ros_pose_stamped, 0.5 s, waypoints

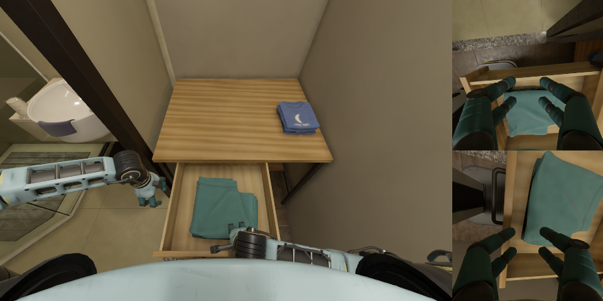R 189 -39 188, 18 7 -98, 97 16 19, 37, tips 18 -26 131, 19 26 131, -19 26 131, -19 -27 131. L 339 265 222, 0 0 -100, 99 -10 0, 36, tips 18 26 131, 19 -26 131, -19 -27 131, -19 27 131. Base. Head 0 55. Camera 124 1 827, 57 0 -82, 0 -100 0
right_pose: {position: {x: 0.1886, y: -0.0387, z: 0.1878}, orientation: {x: 0.644, y: 0.759, z: 0.083, w: 0.047}}
right_gripper: {position: 0.0366}
right_thumb: {thumb_x: 0.0183, thumb_y: -0.0265, thumb_z: 0.1310}
right_index: {index_x: 0.0186, index_y: 0.0263, index_z: 0.1311}
right_middle: {middle_x: -0.0186, middle_y: 0.0262, middle_z: 0.1310}
right_ring: {ring_x: -0.0186, ring_y: -0.0266, ring_z: 0.1311}
left_pose: {position: {x: 0.3388, y: 0.2654, z: 0.2222}, orientation: {x: 0.742, y: 0.670, z: 0.000, w: 0.001}}
left_gripper: {position: 0.0357}
left_thumb: {thumb_x: 0.0185, thumb_y: 0.0260, thumb_z: 0.1309}
left_index: {index_x: 0.0186, index_y: -0.0260, index_z: 0.1313}
left_middle: {middle_x: -0.0186, middle_y: -0.0266, middle_z: 0.1309}
left_ring: {ring_x: -0.0186, ring_y: 0.0266, ring_z: 0.1310}
base: {forward: 0.0000, left: 0.0000, turn_left: 0.000}
head: {pan: 0.000, tilt: 0.960}

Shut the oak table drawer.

right_pose: {position: {x: 0.1333, y: -0.0244, z: 0.1769}, orientation: {x: 0.381, y: 0.915, z: 0.053, w: 0.121}}
right_gripper: {position: 0.0367}
right_thumb: {thumb_x: 0.0184, thumb_y: -0.0268, thumb_z: 0.1307}
right_middle: {middle_x: -0.0186, middle_y: 0.0266, middle_z: 0.1307}
right_ring: {ring_x: -0.0186, ring_y: -0.0270, ring_z: 0.1306}
left_gripper: {position: 0.0355}
left_thumb: {thumb_x: 0.0185, thumb_y: 0.0261, thumb_z: 0.1309}
left_index: {index_x: 0.0186, index_y: -0.0260, index_z: 0.1312}
left_middle: {middle_x: -0.0186, middle_y: -0.0270, middle_z: 0.1306}
left_ring: {ring_x: -0.0186, ring_y: 0.0270, ring_z: 0.1304}
base: {forward: -0.0001, left: 0.0001, turn_left: 0.000}
